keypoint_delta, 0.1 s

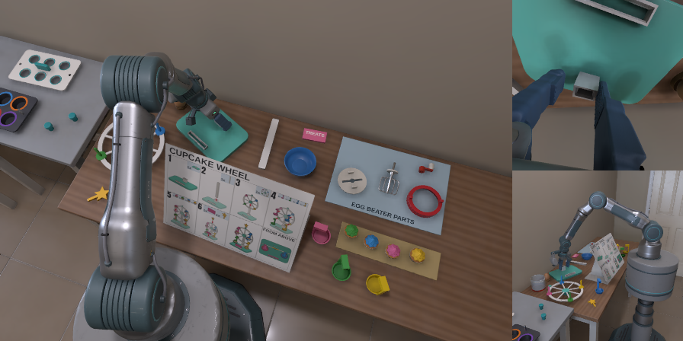R -175 1119 747, 22 95 22, -69 0 72, 52. Base. Camera 1161, -3 90 43, 100 3 0

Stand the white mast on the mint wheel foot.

R498482497499500501500499502 B500500500
